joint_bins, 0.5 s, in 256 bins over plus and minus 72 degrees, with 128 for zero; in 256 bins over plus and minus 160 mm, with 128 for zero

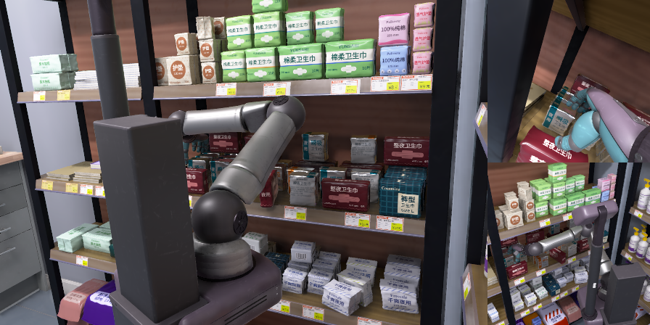R joints -14 61 88 96 -121 68 100, 370 552 1022, 17 41 -90, 84 42 35, 65, tips 15 7 125, 21 87 126, 4 87 126, -13 87 122, -28 89 109. Torso joints 607. Base. Camera -391 -607 1330, 64 73 -25, 74 -67 -7

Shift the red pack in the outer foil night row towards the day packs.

129 127 131 136 135 135 134 173 128 128 128 128 128 128 128 128 128 128 128 128 128 128 128 128 128 128 128
